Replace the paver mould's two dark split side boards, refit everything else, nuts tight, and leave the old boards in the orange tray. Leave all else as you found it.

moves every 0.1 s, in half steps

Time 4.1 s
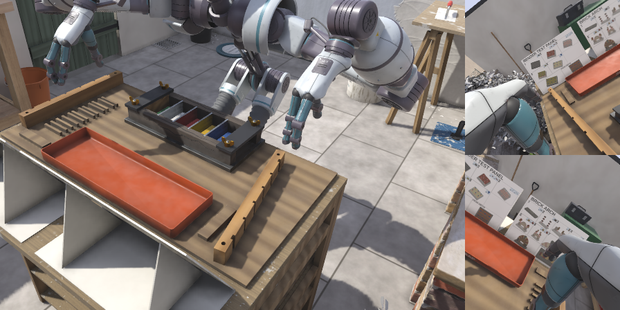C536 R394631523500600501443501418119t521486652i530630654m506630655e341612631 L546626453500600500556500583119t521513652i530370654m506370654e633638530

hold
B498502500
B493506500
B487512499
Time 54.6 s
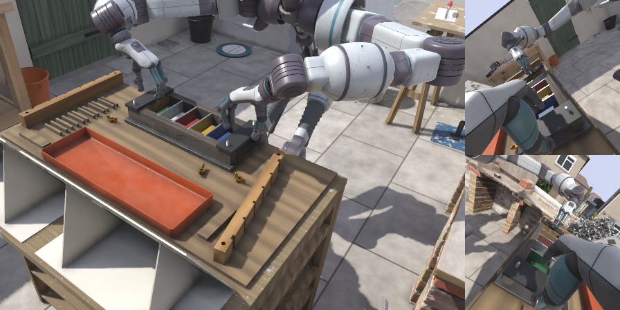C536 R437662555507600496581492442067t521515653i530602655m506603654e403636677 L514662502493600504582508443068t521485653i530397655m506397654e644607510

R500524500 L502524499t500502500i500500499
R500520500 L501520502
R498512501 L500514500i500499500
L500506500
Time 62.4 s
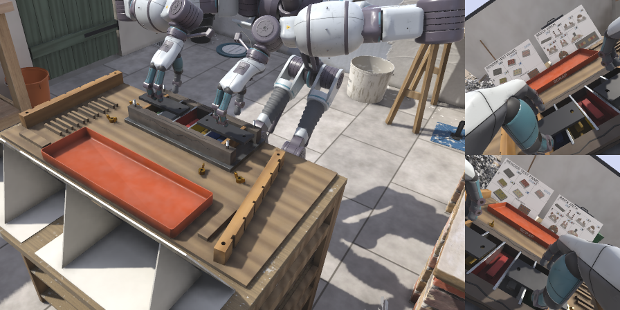C536 R454657546497600494442493419057t521520653i530597654m506598654e404626663 L506654512491600498557507582058t521481653i530403655m506403655e639582515

R584490487506500498500t500503500i500495500m500495500 L605488504523500523500t500496500i500505500m500505500
R586500487506500498500t500501500i500499500m500499500 L610500507525502524500t500501500i500501500m500501500
R582502490506500498500t500499500i500499500 L606504508525502524500t500495499i500504499m500502499e654592563
R581502492506500498500t500502500i500499500m500498500 L596510509523502523500t500499500i500501500m500501500e635594569
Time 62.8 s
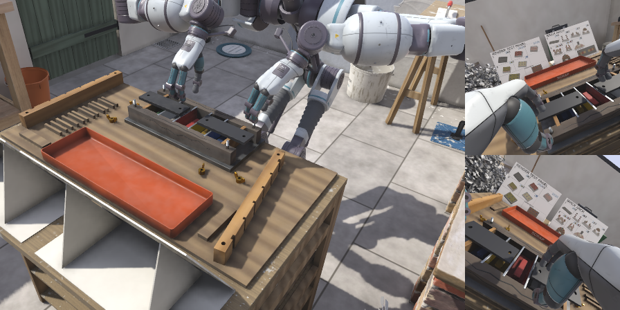C536 R472656543498600497442497419053t521522653i530594654m506595654e408624648 L527653514474596514557503582052t521479653i530407655m506406654e672598525

R578504491506500498500t501507500i500495500 L585522508522500519500t500496500i500504500m500502500
R558514492506500498500t500501500i500499500m500499500 L555538506514500513500t501489499i500508499m500505499
R534524495t500502500i500499500m500499500 L523548502t500500501i500501500m500501500
R512522499t500498500i500502500e504504491 L502536501t500503500i500497500m500499500
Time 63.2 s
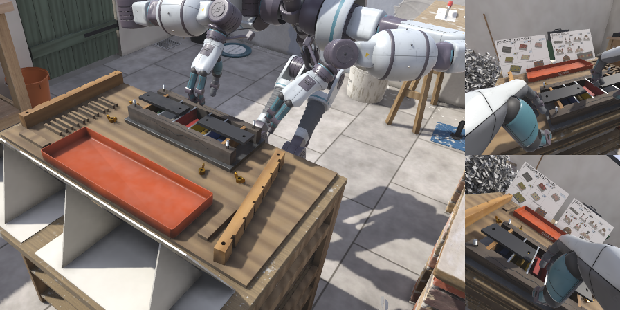C536 R485658542499600500442500419048t522524653i530591654m506593654e412625636 L539659515465591524557501582038t522471653i530413654m506410654e689611535

R500510500499500498500t500499500 L496514501
R498498501
hold
hold
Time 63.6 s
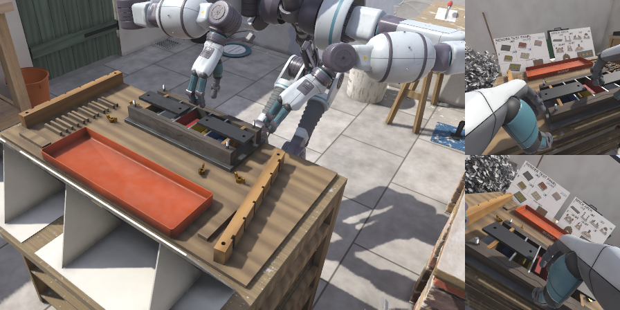C536 R485659542500600500442500419049t522524653i530593654m506592654e412624636 L539661516465591524557500582048t521477653i530408654m506408654e689611535

hold
hold
hold
hold
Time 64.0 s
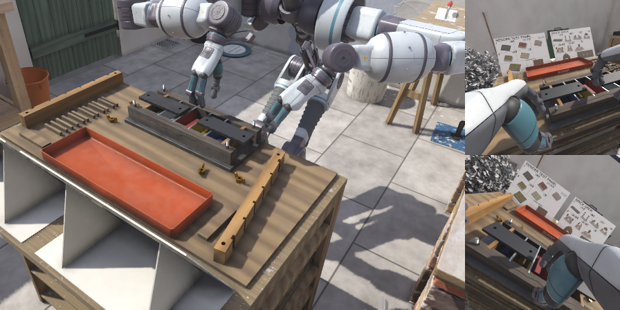C536 R485660542500600500442500419049t522524653i530593654m506592654e412624636 L539661516465591524557500582048t521477653i530408654m506408654e689611535

R500520500 L495518504
R500542500 L491536505
R498550501 L491544505502500499500
R498544501t500501500i500499500m500499500 L495538504
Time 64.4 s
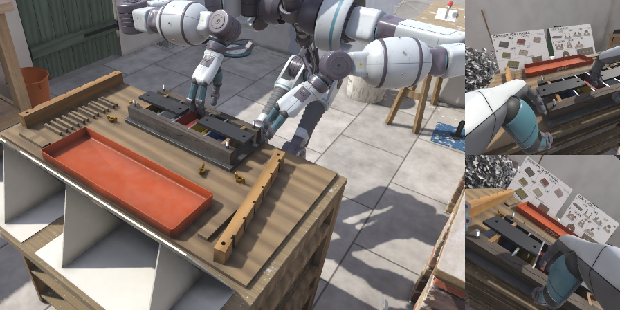C536 R484667542500600500442500419049t521524653i530593654m506592654e412629637 L537668516466591524557500582048t521477653i530408654m506408654e687611534

R500524500t500505500i500495500m500495500 L497524503
Rt500508500i500492500m500492500 L495508505
Rt500511500i500490500m500490500 L493500506
R500500500t500510500i500489500m500490500 L493500506
